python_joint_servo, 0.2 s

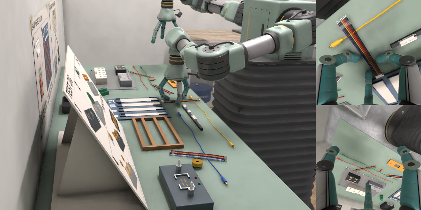R joints 107 78 -89 118 -126 130 85, 366 -413 169, 0 0 -100, 0 100 0, 142, tips 0 -82 147, 71 41 147, -71 41 147. L joints 75 17 -84 108 -145 121 138, 424 26 1, 0 3 -100, -1 100 3, 42, tips 0 28 133, 25 -14 134, -27 -14 134. Torso joints 261. Base. Camera 766 1240 446, -21 -92 -35, -98 21 3
right.servo_j([1.867, 1.359, -1.561, 2.061, -2.193, 2.267, 1.477])
right.gripper.move(0.142)
right.move_thumb(0.000, -0.082, 0.147)
right.move_index(0.071, 0.041, 0.147)
right.move_middle(-0.071, 0.041, 0.147)
left.servo_j([1.310, 0.303, -1.460, 1.883, -2.524, 2.104, 2.410])
left.gripper.move(0.042)
left.move_thumb(0.000, 0.028, 0.133)
left.move_index(0.025, -0.014, 0.134)
left.move_middle(-0.027, -0.014, 0.134)
torso.move(0.261)
base.move(0.000, 0.000, 0.000)

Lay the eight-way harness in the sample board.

left.servo_j([1.307, 0.303, -1.465, 1.883, -2.527, 2.104, 2.411])
left.gripper.move(0.040)
left.move_thumb(0.000, 0.027, 0.133)
left.move_middle(-0.024, -0.014, 0.134)
